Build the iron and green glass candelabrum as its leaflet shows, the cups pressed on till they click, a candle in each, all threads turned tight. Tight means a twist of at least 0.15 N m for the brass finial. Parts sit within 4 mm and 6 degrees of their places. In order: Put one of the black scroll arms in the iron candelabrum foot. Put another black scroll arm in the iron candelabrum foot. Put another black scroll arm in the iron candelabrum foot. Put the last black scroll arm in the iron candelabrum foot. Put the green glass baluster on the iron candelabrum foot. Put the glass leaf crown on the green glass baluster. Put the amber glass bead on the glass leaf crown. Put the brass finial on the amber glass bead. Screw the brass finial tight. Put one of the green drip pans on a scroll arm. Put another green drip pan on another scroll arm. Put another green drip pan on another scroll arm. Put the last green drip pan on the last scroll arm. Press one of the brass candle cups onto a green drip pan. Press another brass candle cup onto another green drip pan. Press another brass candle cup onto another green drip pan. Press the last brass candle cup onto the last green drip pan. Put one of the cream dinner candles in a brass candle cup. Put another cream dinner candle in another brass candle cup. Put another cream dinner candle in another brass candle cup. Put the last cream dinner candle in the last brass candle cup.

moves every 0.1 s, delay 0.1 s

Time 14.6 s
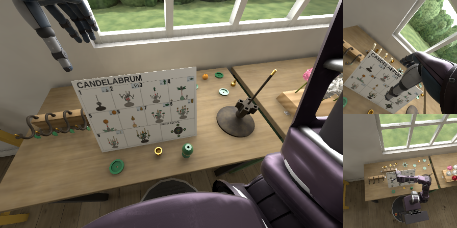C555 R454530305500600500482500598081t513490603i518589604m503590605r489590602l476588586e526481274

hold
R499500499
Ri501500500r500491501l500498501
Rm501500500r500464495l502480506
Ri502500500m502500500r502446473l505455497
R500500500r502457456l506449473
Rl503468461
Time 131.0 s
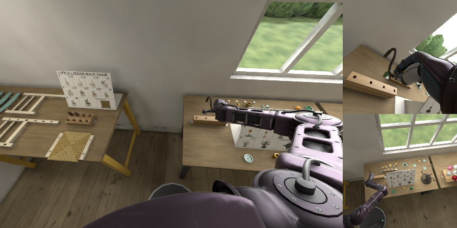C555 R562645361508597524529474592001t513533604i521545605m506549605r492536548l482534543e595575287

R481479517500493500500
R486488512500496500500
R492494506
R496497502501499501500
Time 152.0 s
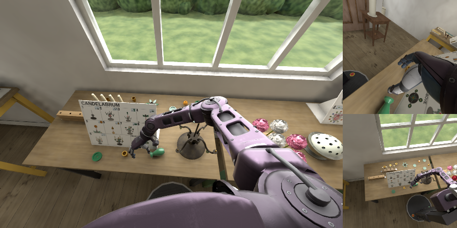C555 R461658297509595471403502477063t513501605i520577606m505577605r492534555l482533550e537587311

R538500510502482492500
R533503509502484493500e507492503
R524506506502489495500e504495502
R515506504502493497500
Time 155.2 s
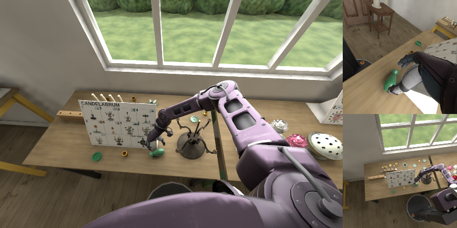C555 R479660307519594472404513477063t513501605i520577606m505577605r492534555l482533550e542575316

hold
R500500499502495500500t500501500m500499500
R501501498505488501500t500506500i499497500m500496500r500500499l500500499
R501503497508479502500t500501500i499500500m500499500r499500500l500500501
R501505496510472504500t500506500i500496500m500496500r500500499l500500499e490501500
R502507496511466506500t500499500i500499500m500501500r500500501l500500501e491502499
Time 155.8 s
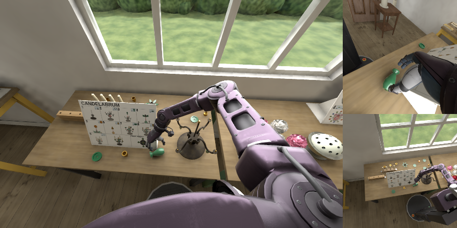C555 R479661307521596480407513465058t513505605i520575606m505574605r492533555l482533550e541575316

R502507496512463508500e493503499
R502507496511462510500i500501500e497506498
R503506497510462511500e499507498
R503506498508462512500e501507497
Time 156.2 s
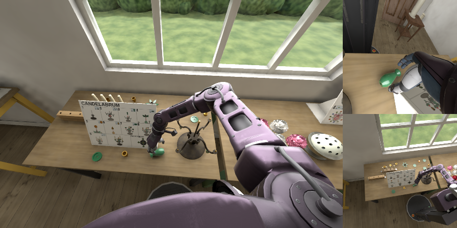C555 R480663307517599501427514433057t513504605i520574606m505575605r492533556l482533550e538576316

R503506498507463512500e502508497
R503507498505464512500e503509496
R503507499503467512500e503510496
R503507499502471511500e502509496
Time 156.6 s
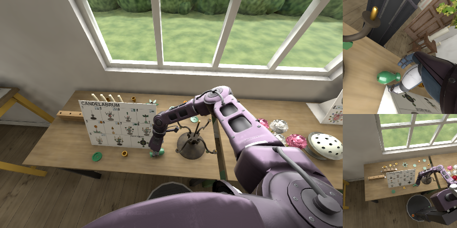C555 R481666307494598516471514405058t512504605i520575606m505575605r492533556l482533550e539580314

R502506500501477509500e501508496
R501505499500483507500e500507497
R500504499500488505500
R500502499
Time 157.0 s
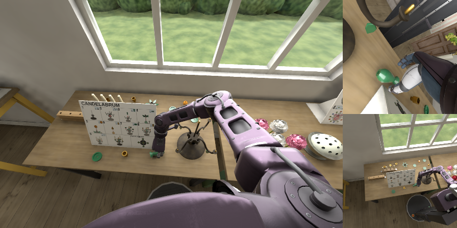C555 R482669307476596513501513401058t512504605i520575606m505575605r492533556l482533550e540583313

hold
R499500500500500500500
R499500499
hold
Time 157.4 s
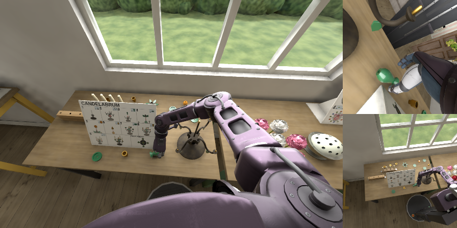C555 R482669307473596511507514401058t512504605i520575606m505575605r492533556l482533550e540584313

hold
hold
R500506500
R500513500
R500519500
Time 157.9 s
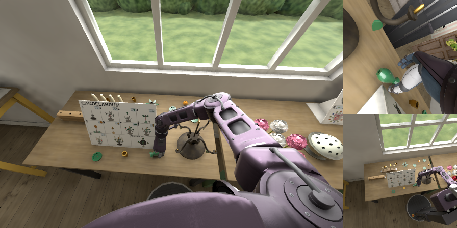C555 R482670307473596511507514401058t512504605i520575606m505575605r492533556l482533550e539584312

R499521501
R500523500500501499500
R500522500
R499519499
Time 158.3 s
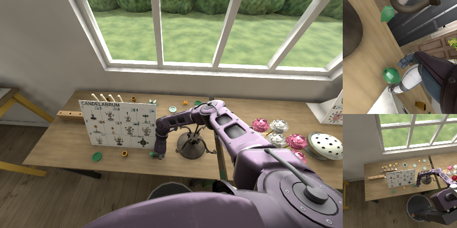C555 R482679307474596511506513401058t512504605i520575606m505575605r492533556l482533550e537590309

R499515499
hold
R500503500
hold
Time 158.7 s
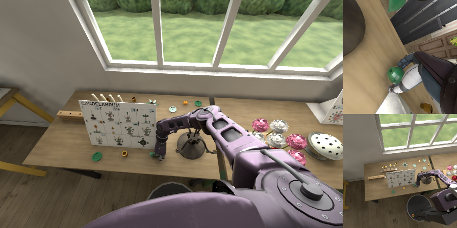C555 R482684307474596511506513401058t512504605i520575606m505575605r492533556l482533550e534594307

R500500499
hold
hold
Rt500510500i500489500m500488500
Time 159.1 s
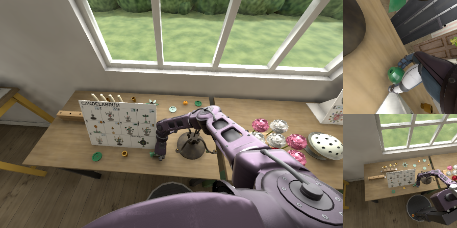C555 R482684307474596511506513401058t512504605i520575606m505575605r492533556l482533550e534594307

hold
Rt500510500i500490500m500488500
Rt500508500i500495500
Rt500501499i500498499m500498499
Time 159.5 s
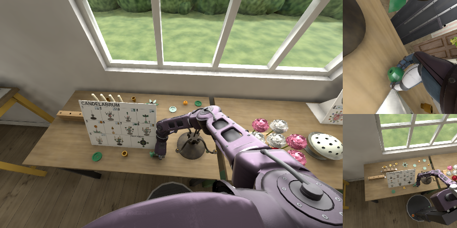C555 R482684307474596511506513401039t513513605i520564606m505564606r492533556l482533550e534594307

Rt501511498i499494499m500494498r500500498l500500498
R499500500t502520496i499490498m500490497
Rt502523495i499489498m500488497r500500497l501500498
Rt501524494i499487497m500486496l501500498
Rt501524494r500500498
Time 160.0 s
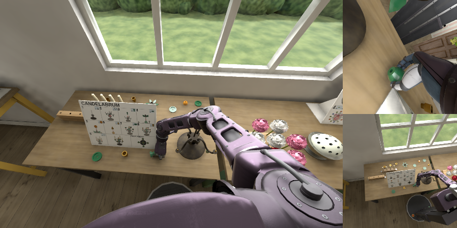C555 R482684308474596511506513401036t513514605i520562605m505563605r492533553l482533548e534594307

Rr500500498l500500498
Rm499486496r500500498l500500498
hold
R499498499r500500498l500500498
R499492499e502492505
R499485499e505487508
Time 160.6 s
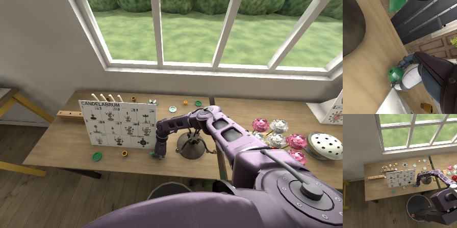C555 R482684307474596511506513401036t513514605i520562605m505563605r492533550l482533545e534594307

R500476499r500501498l500501499e509482511
R500470499e512479512
R500462501501502499500e514473514
R500456502501506497500e515468515
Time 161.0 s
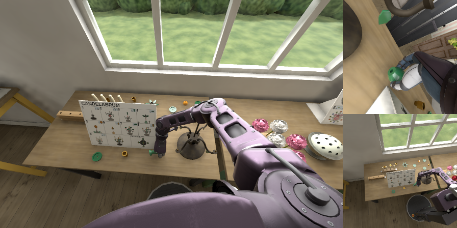C555 R482675307474596512506514401036t513514605i520562605m505563606r492534548l482534544e537588310

R501448506502516493500r499501499l500501499e516460516
R502445508502526489500e512454516
R502445510501532486500
R502449510500534485500
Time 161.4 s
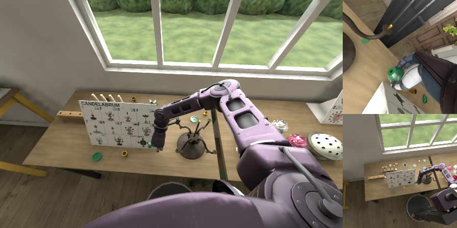C555 R483658310485597518489516402036t513514605i520562605m505563606r491535547l482535543e543574316

R502452511499532485500
R502455511498529486500e500462505
R502460510497524489500
R502465508497518492500
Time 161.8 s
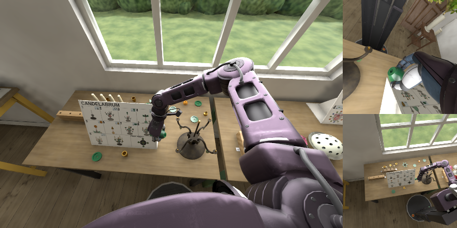C555 R485637315514598517450522416036t513514605i520562605m505563606r491535547l482535543e544557319

R502473507498512494500
R501482505499507496500
R500491502499504498500
R499496500
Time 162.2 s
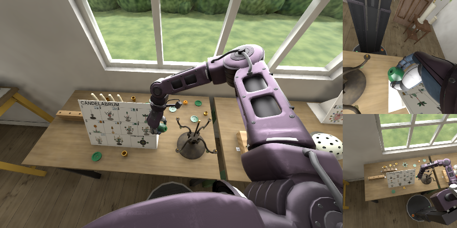C555 R487627317523597511439523424036t513514605i520562605m505563606r491535547l482535543e545549319

hold
hold
B499501496
B496506485
B492513470
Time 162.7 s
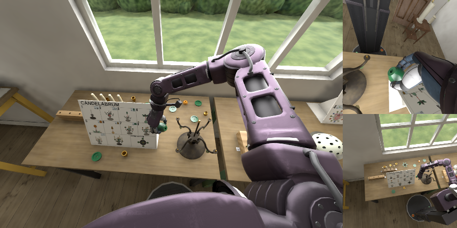C555 R487627317523597511439523424036t513514605i520562605m505563606r491535547l482535543e546549319

B488520454
B485525442
B482529433
B481531428
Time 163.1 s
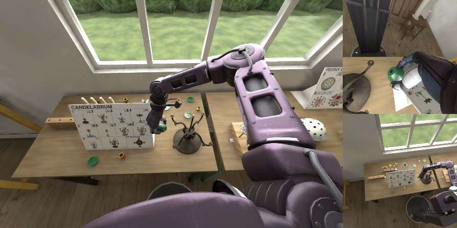C555 R486627317523597511439523424036t513514605i520562605m505563606r491535547l482535543e545549319

B482531428
B483529432
B485525441
B488521452
